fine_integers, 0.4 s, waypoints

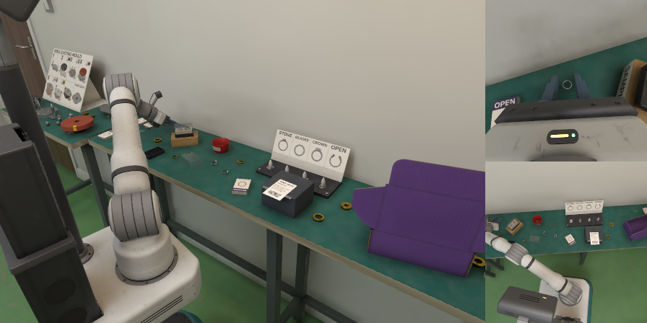R 524 604 830, 78 -5 -62, -6 -100 0, 32. Base. Camera -163 -683 1442, 56 67 -50, 76 -65 -3
52351,60415,83042,28042,-821,13573,3170,0,0,0

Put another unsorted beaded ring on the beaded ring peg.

52744,60364,81264,28049,-819,13573,3170,-5,0,0
